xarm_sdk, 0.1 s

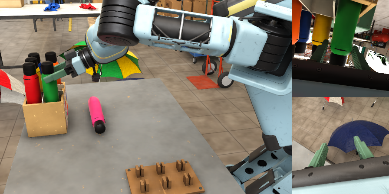R 665 -395 322, 73 -23 -64, -29 -96 2, 65. L 697 251 209, 77 52 -37, -56 83 0, 58. Base. Camera 81 968 548, 33 -85 -42, -93 -36 1
right.set_servo_cartesian([665.1, -395.2, 321.6, 178.4, -50.0, -15.8])
right.set_gripper_position(499)
left.set_servo_cartesian([697.4, 250.8, 209.1, -179.4, 68.1, -145.3])
left.set_gripper_position(446)
base.move(0.0, 0.0, 0.0)

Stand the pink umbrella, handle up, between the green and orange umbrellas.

right.set_servo_cartesian([665.1, -395.2, 321.8, 178.4, -50.1, -15.8])
left.set_servo_cartesian([697.4, 250.8, 216.1, -179.5, 68.1, -145.4])
base.move(-0.1, 0.0, 0.0)
